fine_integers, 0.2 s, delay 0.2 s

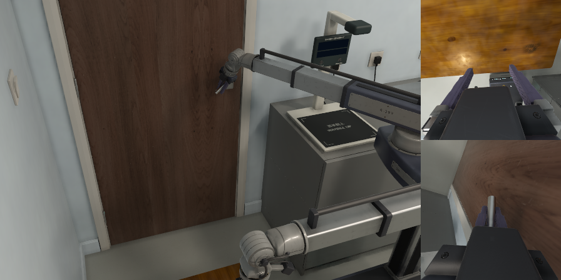R 474 -948 957, 14 -47 -87, 37 -79 49, 16. L 793 170 927, 0 0 -100, 0 -100 0, 80. Camera 1069 685 1846, -26 -78 -56, -95 32 0
47431,-94804,95671,25745,5465,629,1591,79251,16976,92671,-31406,1,8,8000

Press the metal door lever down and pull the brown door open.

48252,-89359,95657,25898,4307,456,15,79271,16945,92641,-31409,1,13,8000
